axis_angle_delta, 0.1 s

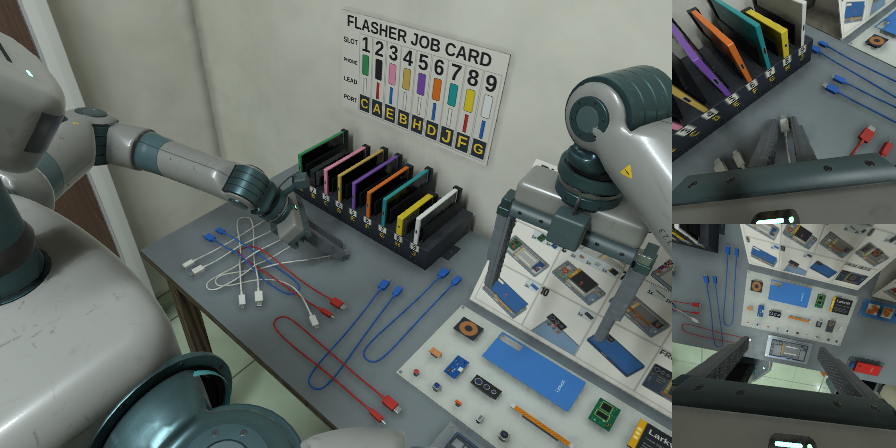R 490 -325 287, 0 0 -100, 0 -100 0, 128. L 622 124 23, 52 -42 -74, -62 -78 0, 24. Base. Camera 12 -391 756, 59 50 -64, 64 -77 -1

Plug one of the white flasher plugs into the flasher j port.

right position: 0.0 0.0 0.0; rotation: -0.31 -0.95 -0.02 0.1
left position: 0.0 0.0 -0.5; rotation: 0.65 -0.76 0.00 0.1
base: 0.0 0.0 0.0
